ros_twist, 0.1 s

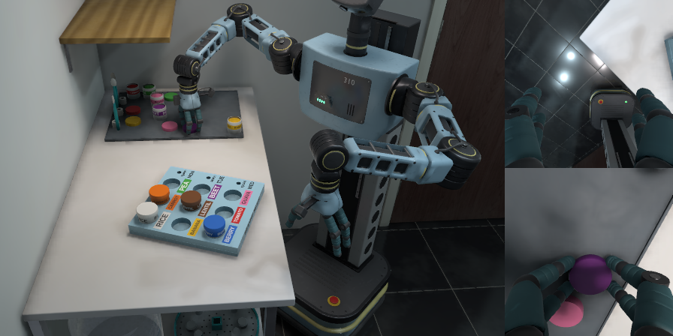R 295 -460 843, 0 0 -100, 41 91 0, 36, tips 19 -24 131, 19 28 131, -19 31 131, -19 -28 131. L 532 238 948, 0 0 -100, 0 -100 0, 112, tips 19 66 131, 19 -66 131, -19 -66 131, -19 66 131. Base. Camera 1218 635 1676, -61 -53 -58, -67 74 2

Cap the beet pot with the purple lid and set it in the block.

right_twist: {linear: {x: 0.048, y: -0.068, z: 0.111}, angular: {x: 0.05, y: -0.03, z: -0.08}}
right_gripper: {position: 0.021}
right_thumb: {thumb_x: 0.000, thumb_y: 0.000, thumb_z: 0.000}
right_index: {index_x: 0.000, index_y: 0.000, index_z: 0.000}
right_middle: {middle_x: 0.000, middle_y: 0.000, middle_z: 0.000}
right_ring: {ring_x: 0.000, ring_y: 0.000, ring_z: 0.000}
left_twist: {linear: {x: 0.000, y: -0.004, z: 0.001}, angular: {x: 0.00, y: 0.00, z: 0.00}}
left_gripper: {position: 0.112}
left_thumb: {thumb_x: 0.000, thumb_y: 0.000, thumb_z: 0.000}
left_index: {index_x: 0.000, index_y: 0.000, index_z: 0.000}
left_middle: {middle_x: 0.000, middle_y: 0.000, middle_z: 0.000}
left_ring: {ring_x: 0.000, ring_y: 0.000, ring_z: 0.000}
cmd_vel: {linear: {x: 0.000, y: 0.000}, angular: {z: 0.00}}
